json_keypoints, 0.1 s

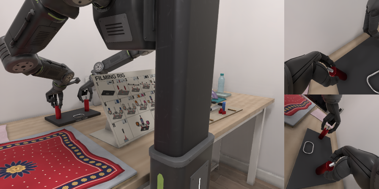R 597 -108 83, -1 -1 -100, 52 86 -1, 27, tips 12 19 105, 20 59 106, 5 59 105, -8 34 55, -18 33 50. L 588 62 84, 0 0 -100, -99 -16 0, 26, tips 12 -20 105, 20 -58 106, 5 -59 106, -8 -34 54, -18 -33 49. Base. Camera -361 460 356, 66 -72 -22, -74 -67 1
{"right": {"points": [598.0, -107.1, 202.9, 585.1, -128.5, 83.2, 609.5, -88.3, 82.6], "thumb": [12.3, 19.4, 104.8], "index": [20.0, 58.8, 105.5], "middle": [5.1, 59.1, 105.0], "ring": [-8.1, 33.7, 55.0], "little": [-18.2, 33.0, 49.5]}, "left": {"points": [588.0, 62.5, 204.1, 565.1, 58.6, 84.2, 610.4, 65.8, 84.1], "thumb": [12.5, -20.1, 104.5], "index": [20.5, -58.1, 105.9], "middle": [5.4, -59.1, 105.6], "ring": [-7.8, -33.5, 54.2], "little": [-17.5, -32.7, 48.5]}, "base": [0.0, 0.0, 0.000]}

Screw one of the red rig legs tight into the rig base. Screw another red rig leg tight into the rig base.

{"right": {"points": [596.4, -109.0, 202.4, 594.1, -122.2, 82.4, 597.7, -94.7, 82.5], "thumb": [12.3, 23.5, 104.8], "index": [19.9, 54.5, 105.5], "middle": [5.1, 54.7, 105.6], "ring": [-8.0, 33.7, 55.3], "little": [-17.9, 33.1, 49.2]}, "left": {"points": [588.2, 61.6, 204.2, 575.9, 55.0, 84.2, 598.9, 69.8, 84.1], "thumb": [12.5, -24.5, 104.5], "index": [19.9, -53.3, 105.8], "middle": [5.3, -53.2, 105.6], "ring": [-7.9, -34.0, 55.1], "little": [-17.4, -32.9, 50.1]}}
